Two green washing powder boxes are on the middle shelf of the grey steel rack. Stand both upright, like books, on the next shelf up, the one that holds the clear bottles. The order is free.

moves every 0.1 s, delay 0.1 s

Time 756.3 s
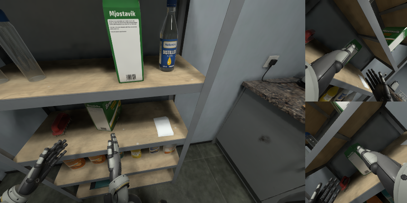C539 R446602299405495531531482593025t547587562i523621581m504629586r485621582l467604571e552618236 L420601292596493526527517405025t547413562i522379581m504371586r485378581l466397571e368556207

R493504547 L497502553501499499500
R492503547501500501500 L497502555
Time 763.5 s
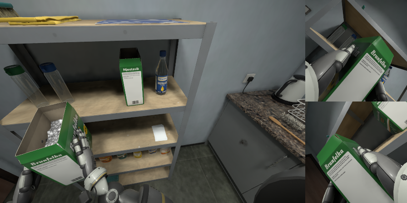C539 R426589291401490501504470595024t546588562i522620581m503629585r485621582l467602573e541617247 L424590288577489563563530429024t547413562i523380582m504371585r485379583l466397571e393574174

Rl500500499 Li499520516m504527520
Rr505483514l500500498 Lt499500500
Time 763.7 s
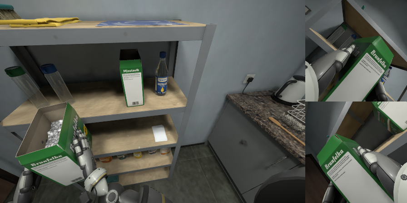C539 R426590291400490501504470595025t546588562i522621581m503629585r485621582l467602573e541617247 L423590288577489563563530429025t547413562i523380582m504371585r485379582l466397571e393574174

Rt501500500l500501498 Lt499500500i500519515m504526520
R482494484l500501497 L519493506t502500500
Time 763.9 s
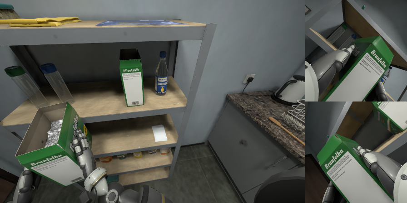C539 R426589291401490501504470595025t547587562i522621581m503629585r485621582l467602573e541617247 L423590288577489563563530429024t546413562i522380582m504371585r485379582l466397571e393574174

R482484484504488498500m504475520r505484514l500502496 L519483506501515504500t501500500
R481472484504490498500t499500500l500502495 L519470505501517504500
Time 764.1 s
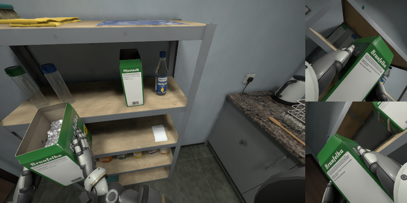C539 R426589291401490501504470595025t548587562i522621581m503629585r485621582l467602573e541617247 L424590288577489563563530429025t546413562i523380582m504371585r485379582l466397571e393574174

R481460484504491499500l500503494 L519458505501518505500
R482453485504493499500i502483515l500502494 L519450505502520505500r503513512e466464520
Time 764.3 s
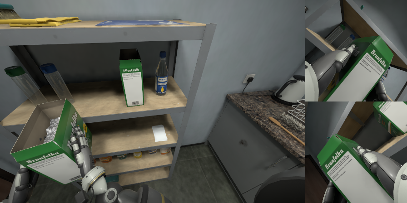C539 R425584291401490504507470595025t547587562i522621581m503630585r485622581l467604571e540617248 L424585288579489561561530427025t547413562i523380582m503371585r485379583l466397571e390571174

R483449487504494498500m504473520l500500501 L520446507503521504500i500519515e470470521
R483449491504495497500t499500501 L521446510503521504500m504527520e473478523
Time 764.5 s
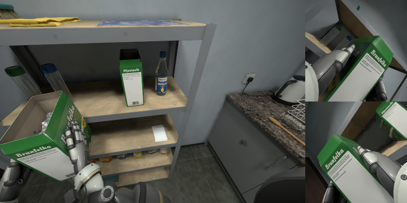C539 R425575291401490509512470595025t547587562i522621581m503630585r485622581l467605567e537616251 L423576288582490557557530424025t547413562i522380582m503371585r485379583l466397571e388566173

R483453500504494498500t501500501i502483514r505482516l500498505e479479557 L522450517502521504500r503512511e471486532
R484458511504493498500t499500501e484471572 L522454526502520504500e465489545
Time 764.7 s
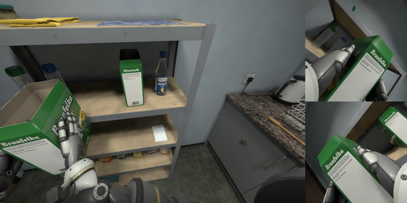C539 R426565291402490515517470594025t546587562i522621581m503630585r485623581l467605569e533615256 L424566289585489552552530420025t547413562i522380581m503371585r485379583l466397571e386564174

R484468523504492497500t500500501m504473521l500499501e492468569 L523464537503518505500
R484478531503490497500t501500500i502482514l500498502e498471556 L524474544503516505500r503511511
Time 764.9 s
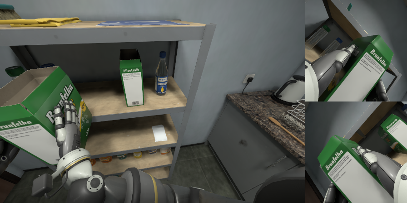C539 R426556296403489520522469593025t547587563i522621581m503630585r485623581l467604570e530611267 L424557294587489547548530418025t547413562i522380581m503371585r485379583l466397571e383565179

R483487532t501500500m504472521r505481516l500497503e503475544 L524482543
R483492529t499501499l500497503 L523488539502513504500
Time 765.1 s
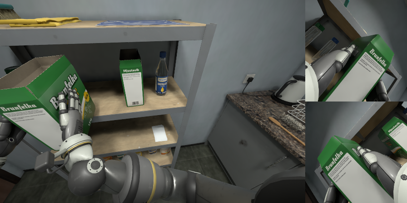C539 R427552305403490523525469592025t547587563i522620581m504630584r485623581l467604571e529607275 L425553303589489545546530416025t547413562i523379581m504370585r485379582l466397571e378567189

R483495528t499500500l500500499 L522492537r503511511
R482497527t498501500i502483514l500501498 L522495537r503512512
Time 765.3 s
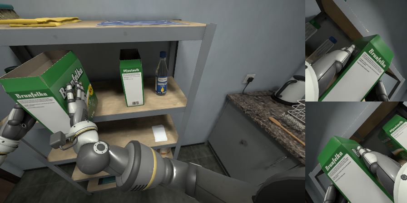C539 R427552313403490523525470592025t547587563i522620581m504629585r485622582l467602573e531605279 L425552312589488544546530416026t547413562i523379580m504370584r485377581l466397571e376569199

R482497527t500499500l500501497 L522495536502512505500e485487555
R482499530503485497500t501500500m504472520l500501497 L523497538i499521517m504528521r503513512e490491555
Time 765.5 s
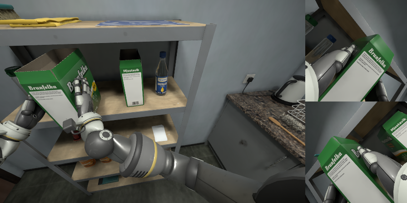C539 R427552322403490523525470592024t546587563i522619582m504629585r485621582l467602573e532603283 L425552321589488544545530416026t547413562i523379580m504370584r485377581l466397571e374571208

R482499534i502484514l500501497 L524498541502512504500m504528521r503512511e492489558
R482500536503485498500l500501496e505470535 L524499543502511504500r503513512
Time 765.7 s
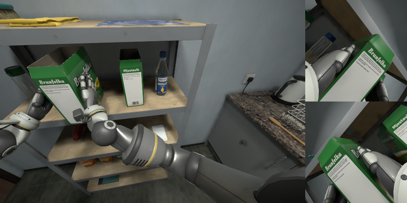C539 R428553331403490523524470592024t546587563i523619582m504629585r485621582l467602573e533600287 L425553330589489545546530416026t547413562i522379580m504370584r485378582l466397571e375574217

R481501536r505483514l500502497e503469534 L524499544r503512511
R481501534504485497500l500501498e498473527 L525499542503511504500i500521517r503512511
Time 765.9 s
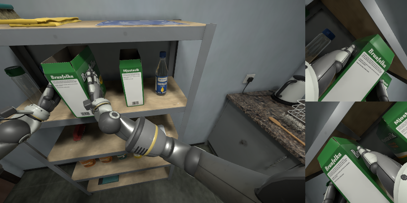C539 R428554341403490522524470592024t547587563i523619583m504628586r485621583l467602573e534597291 L425554340589490545546529416025t547413562i522379581m504370585r485378582l466397571e375575227

R481501530i502485513r505484513l500501500e492478520 L525500540
R481503519m504474519e489485513 L526503530
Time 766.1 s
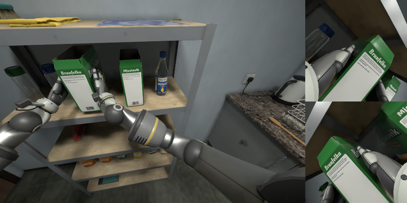C539 R428556351403490521523470593024t547587563i523619583m504628586r486620584l467604571e534594294 L425555350588490546547530417025t547413562i522380581m503371585r485379582l466397571e377576236

R480505505i502485513r505485512e489492506 L525507517r503512510
R480509493e489497500 L525510506i500519515
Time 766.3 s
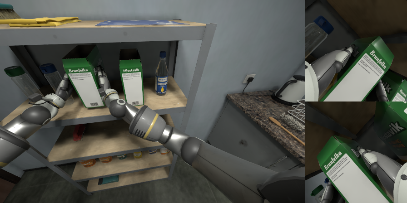C539 R429557359403490520522470593024t547587563i523619583m504628587r486620584l467604571e532593294 L425557357588491546547530417024t547413562i522381582m504371586r485379583l466397571e378576243

R481509487m504475518r504486511l499501499e491499498 L523511500r503511509
R489507487e501499501 L515508496i500518514r503510508
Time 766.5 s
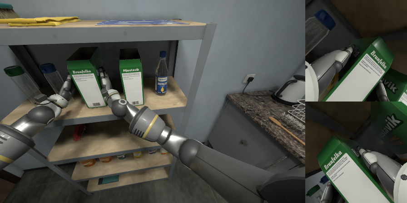C539 R429561361403490520522470593024t547587563i523619583m504628587r486620584l467604571e531594293 L425560359588491546547530417023t547413562i522381583m503372586r485380584l466397571e380577244

R499504489i500485512m503476518r504487510e513498506 L505506495i499517514m504525518r503509508
R507502485502488498500i499486511r502489509e524497508 L498505497500509502500r501507507
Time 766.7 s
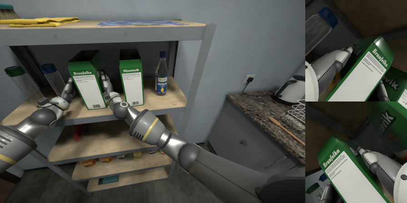C539 R430563361402490519521469593022t547587563i525618584m506627588r488618585l466604571e531596291 L424563359589490545546531417022t547413562i524383585m505374588r487382585l466397571e380577245

R512501477i499488509m500478515e531498507 L495506500497505500500i497515510m501523515r499504504
R511500463i499492505r500494505e533501502 L500509504493499498500i497510506r498499500
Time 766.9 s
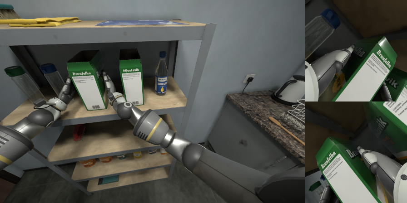C539 R433564359402490515517468593017t547587563i525612590m507621593r489613590l466604570e535597291 L422563359590491543544532416015t547413562i525389591m509380594r489387590l466397571e378575245

R507500451i499497502m499485509r498502499e529505496 L507512509490494497500i497505503m498514508r498493494
R505500445m499489507r497508494e523508490 L512512512488492496500i497500500m496509505r498492493
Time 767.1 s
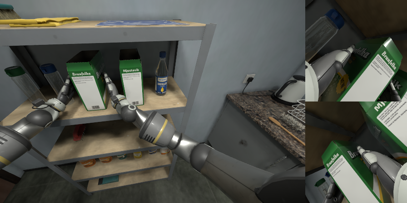C539 R436564353401491512514468594011t547587563i524606594m506616598r490608594l466604570e542598291 L420565360588491546546527416008t547413562i523396595m511387599r487388591l466397571e378575244

R505500446i499503498m499492505r497510492e519509488 L513512513488492496500i497497499m496506504r498493493
R510500457501495499500i498508494m499493504r498508493e521505491 L516510510491494497500i498495497m495503503r499496495
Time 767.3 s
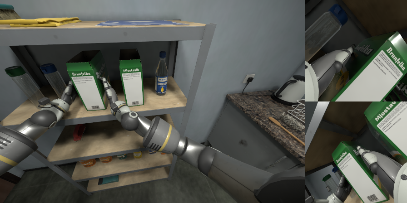C539 R438564342401491511513467594011t547587563i524606594m505615598r488611592l466604570e547600289 L422568362584492553554519418008t547413562i522396595m511389600r486383587l466397571e381580245

R516500471501494498500i499511492m499497502r498507493 L520506507494497498500m495501501
R522500484501494498500i499509492m499502499 L526503506i500495496m495500500
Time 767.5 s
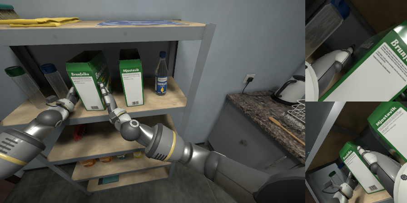C539 R440564332401492509511467594010t547587563i523609592m505612600r486618586l466604570e551601286 L424570365581494559559512420010t547413562i520393594m509387600r485380583l466397571e385585245

R527500491500494498500i500506494m499513491 L530502506t501500500i501495496m495500500
R528500493500494498500i500504495m499514489 L532501506499501500500i501495496m494500500
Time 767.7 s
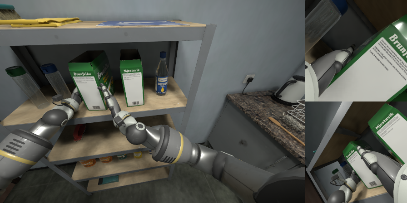C539 R444564328400493505507466594014t547587563i522617586m504611601r485621583l466604570e558600286 L429570366580495560560510421013t547413562i520390591m507384597r485379582l466397571e389588247

R527500494501494498500m500511490 L532501506t501501500i501496496m494500500
R527500494501494499500m500506494 L531501505t499500500i501495495m495500500
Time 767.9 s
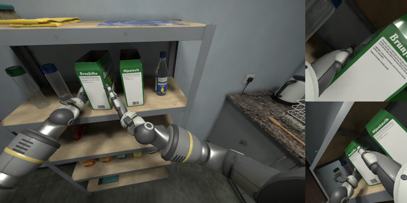C539 R450564326400495501502466594019t547587563i522617586m504621594r485622582l466604570e566598287 L435570367580495560560510421017t548413562i521386589m505380595r485379582l466397571e393592249

R527500494500494499500m500505494 L530501505t500501501i501496495m496500500
R527500494500495498500 L527500504t499500501i501496495m497500500
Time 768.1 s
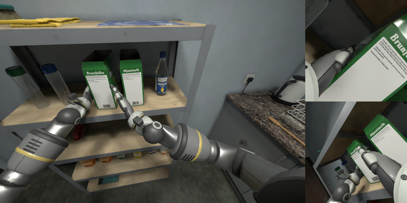C539 R456564324400496496498466594022t547587562i522618584m504625590r485622582l466604570e573596286 L440570368580495560560509421020t547413562i521384586m502377592r485379582l466397571e398595251

R528500494500495498500i500499500 L522500502500502500500m498500500
R530500493500494498500i500502497m500501499 L509501496500504500500m499500500
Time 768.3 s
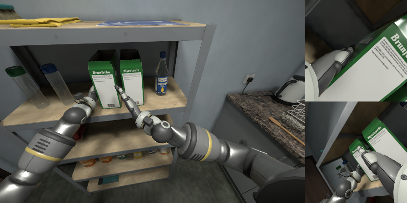C539 R461564323400498492494466594023t547587562i522618584m504628586r485622582l466604570e580593285 L445570368580495560560509421023t547413563i522381583m501374589r485379582l466397571e402597252

R531500492500493498500 L495500490500506500500m500501500
R525500493501494498500 L489499478500508501500t500500499m501500500
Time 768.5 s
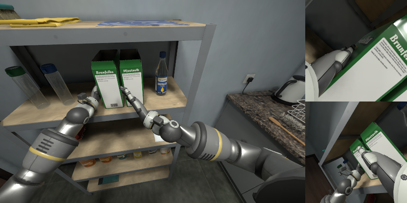C539 R468564321401499488489466593023t547587562i522617586m504629585r485622582l466604570e586590283 L447571367581495558558510419024t546413563i522380581m501372587r485379582l466397571e401597252

R515500495e517490494 L489499466501509501500m502498498
R507500498500498499500e509494498 L492500456502509502500m502497497
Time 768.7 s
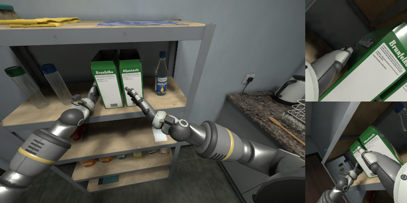C539 R473564319401501483484466593023t547587562i522618585m504629585r485622582l466604570e592587280 L445570363584496554554510416023t546413563i522380581m501374588r485379582l466397571e394593249

Re503498499 L496498450503509502500t501500500m502499498
L498498448503510502500
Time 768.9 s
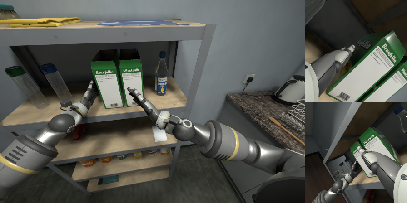C539 R475564319402502482483466592024t547587562i522618585m504629585r485622582l466604570e595585280 L443570354588496548548512413025t546413562i522380581m502372586r485379582l466397571e387588241

L498498447504511502500m501500500
L497498448504510502500
